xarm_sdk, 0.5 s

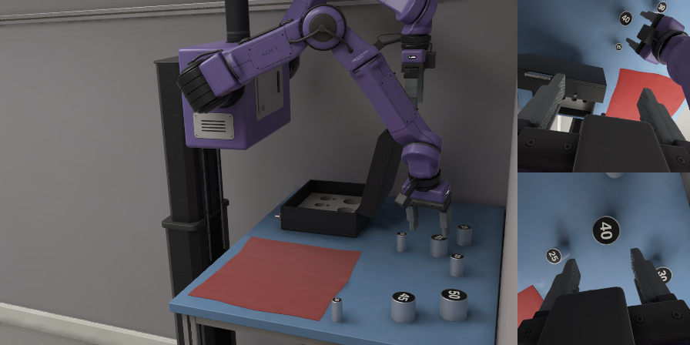R 548 -88 85, 8 29 -95, 96 -26 0, 66. L 492 2 363, 0 0 -100, 0 -100 0, 94. Base. Camera 667 -1396 608, -37 89 -28, 93 37 -5
right.set_servo_cartesian([548.0, -88.4, 84.6, -180.0, -17.3, 74.7])
right.set_gripper_position(597)
left.set_servo_cartesian([492.5, 1.9, 363.4, 180.0, 0.0, 0.0])
left.set_gripper_position(850)
base.move(0.0, 0.0, 0.0)

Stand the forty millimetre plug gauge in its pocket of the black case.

right.set_servo_cartesian([563.2, -60.6, 80.5, -180.0, -17.3, 74.8])
left.set_servo_cartesian([492.2, 1.8, 363.7, 180.0, 0.0, 0.0])
